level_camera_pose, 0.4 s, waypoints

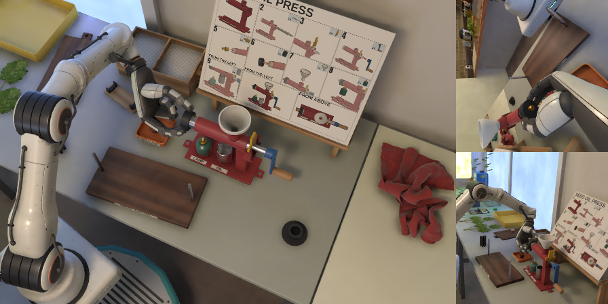R -128 1151 701, 91 1 -42, -28 75 -60, 44, tips 22 35 176, 33 101 178, 8 99 177, -14 61 79, -31 60 73. Base. Camera 1307, 0 89 46, 100 0 0
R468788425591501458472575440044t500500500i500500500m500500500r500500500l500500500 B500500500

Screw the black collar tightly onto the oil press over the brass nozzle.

R468788425591501458488596476029t504537488i498479495m500484495l501500500
